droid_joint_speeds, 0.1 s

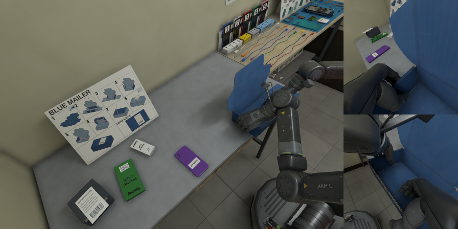R joints 32 38 -52 107 58 -62 27, 376 -63 833, -35 28 -90, 83 53 -16, 70, tips 15 4 124, 21 89 125, 4 89 125, -13 90 122, -27 90 109. L joints 22 4 -45 97 -27 -108 108, 453 96 827, 31 -6 -95, -36 -93 -6, 4, tips 17 -32 123, 22 -54 125, 5 -48 124, -13 -47 122, -28 -49 109. Torso joints 338. Base. Camera 177 598 1575, 57 -31 -76, -62 -78 -14

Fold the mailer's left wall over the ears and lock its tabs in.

[0.00, 0.00, 0.00, 0.00, 0.00, 0.00, 0.00, 0.27, 0.000, 0.000, 0.000, 0.000, 0.000, 0.000, 0.000, 0.000, 0.000, 0.000, 0.000, 0.000, 0.000, 0.000, 0.000, -0.02, 0.00, 0.00, -0.03, 0.00, 0.04, 0.02, 1.00, 0.000, 0.000, 0.000, 0.000, 0.000, 0.000, 0.000, 0.000, 0.000, 0.000, 0.000, 0.000, 0.000, 0.000, 0.000, 0.000, 0.000, 0.000, 0.00]
